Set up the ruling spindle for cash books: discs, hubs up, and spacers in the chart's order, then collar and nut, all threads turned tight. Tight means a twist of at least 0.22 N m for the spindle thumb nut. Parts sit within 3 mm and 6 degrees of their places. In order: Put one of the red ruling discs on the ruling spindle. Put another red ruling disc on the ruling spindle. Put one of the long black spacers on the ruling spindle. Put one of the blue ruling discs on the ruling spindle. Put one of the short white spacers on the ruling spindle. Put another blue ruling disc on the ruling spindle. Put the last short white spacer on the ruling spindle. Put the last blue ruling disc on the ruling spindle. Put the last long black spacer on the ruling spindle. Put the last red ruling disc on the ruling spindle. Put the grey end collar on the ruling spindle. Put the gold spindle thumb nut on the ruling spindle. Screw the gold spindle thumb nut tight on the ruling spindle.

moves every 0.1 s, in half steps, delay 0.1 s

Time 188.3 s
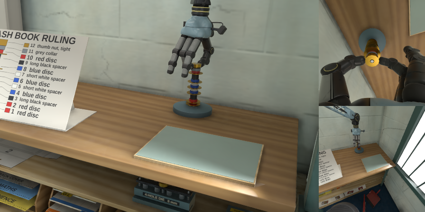C518 R537549526500600500434500425034t500471658i530595676m500527661r470598675e435433502

R502498498500406498500t500497500i500502499m500502499r500502499
R500498498500404500500t500496500m500503499
R500500498500404500500
R500500500500404500500
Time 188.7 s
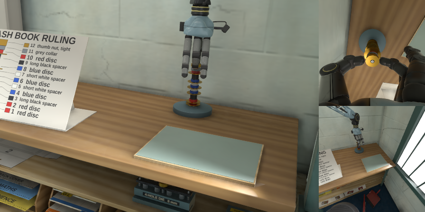C518 R537549526500600500493500400039t500468657i530596675m500530660r470599675e437430498

R500498500500404500500i500512494r500512493
R500500498500404500500i500519489r500516490
R500500500500404500500m500499500r500519487
R500500498500402500500i500513491
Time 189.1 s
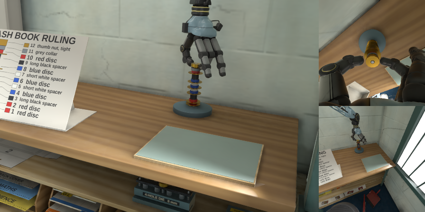C518 R537550526500600500558500418042t500467657i530610668m500532660r470611668e440428492

R500498498500400500500i500510493r500509492
R498500500500400500500i500508494r500506495
R500500500500400500500i500505496
R498500500500400500500
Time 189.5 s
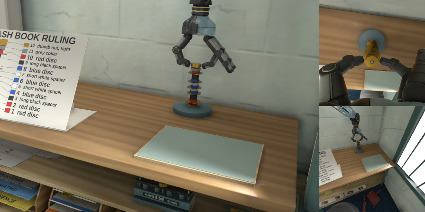C518 R537549526500600500597500475041t500467657i530622659m500531660r470624658e443426486

R500500498500412500500i500502498
R500500498500430500500t500501500
R500500500500454500500t500504500m500497500
R500500500500478500500t500505500m500496500
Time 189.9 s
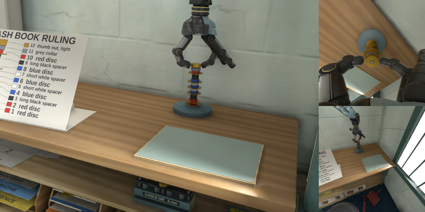C518 R537549526500600500595500532041t500467657i530624657m500531660r470625657e446426480

Rt500505500m500496500
Rm500496500
R500500500500506500500t500499500i500500501m500499500
R500500500500508500500t500501499i500496504m500496498r500498502
